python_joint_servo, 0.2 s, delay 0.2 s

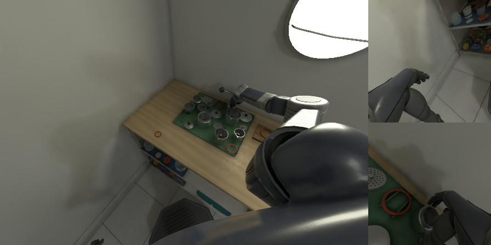R joints 64 74 -112 50 55 -39 63, 543 -591 843, 0 0 -100, 64 -77 0, 75, tips 15 2 124, 24 92 126, 6 92 125, -10 40 66, -21 39 59. L joints -35 -53 21 75 12 9 20, 140 363 633, 0 0 -100, -100 -10 0, 96, tips 15 12 123, 21 -106 124, 4 -106 125, -13 -107 122, -28 -104 102. Torso joints 640. Base. Camera 99 -32 1493, 55 -25 -80, -41 -91 0
right.servo_j([1.115, 1.296, -1.952, 0.869, 0.955, -0.681, 1.103])
right.gripper.move(0.075)
right.move_thumb(0.015, 0.002, 0.124)
right.move_index(0.024, 0.092, 0.126)
right.move_middle(0.006, 0.092, 0.125)
right.move_ring(-0.010, 0.040, 0.066)
right.move_little(-0.021, 0.039, 0.059)
left.servo_j([-0.604, -0.932, 0.366, 1.306, 0.209, 0.165, 0.349])
left.gripper.move(0.096)
left.move_thumb(0.015, 0.012, 0.123)
left.move_index(0.021, -0.106, 0.124)
left.move_middle(0.004, -0.106, 0.125)
left.move_ring(-0.013, -0.107, 0.122)
left.move_little(-0.028, -0.104, 0.102)
torso.move(0.640)
base.move(0.000, 0.000, 0.000)

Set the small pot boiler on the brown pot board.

right.servo_j([1.116, 1.298, -1.952, 0.871, 0.955, -0.682, 1.102])
right.gripper.move(0.054)
right.move_thumb(0.015, 0.015, 0.124)
right.move_index(0.024, 0.081, 0.126)
right.move_middle(0.006, 0.080, 0.125)
right.move_little(-0.021, 0.039, 0.060)
